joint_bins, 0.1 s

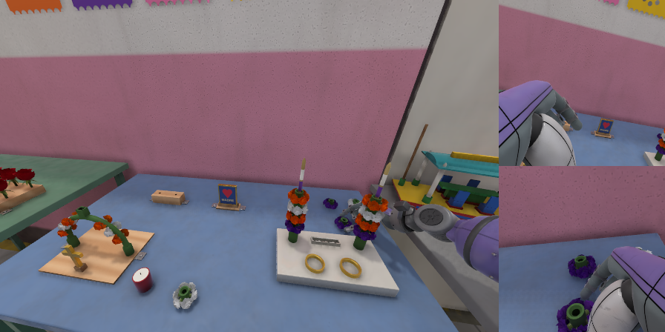R joints 85 70 -64 77 -65 25 -164, 628 -375 26, 26 66 -71, 94 -34 2, 34, tips 15 13 124, 15 81 125, 7 44 74, -10 41 66. L joints 126 125 -61 115 150 -66 10, 313 367 359, 17 -76 -62, -98 -4 -21, 42, tips 15 -8 124, 15 -86 125, 7 -44 74, -10 -41 66. Torso joints 295. Base. Head -6 26. Camera 212 -10 448, 90 -9 -43, -10 -99 0

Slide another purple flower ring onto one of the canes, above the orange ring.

128 128 128 128 128 128 128 78 128 130 128 128 126 128 128 128 128 128 128 128 128 128 128 128 128 128 128 112 128 128 128 128 128 128 128 128 128 128 128 128 128 128 128 128 128 128
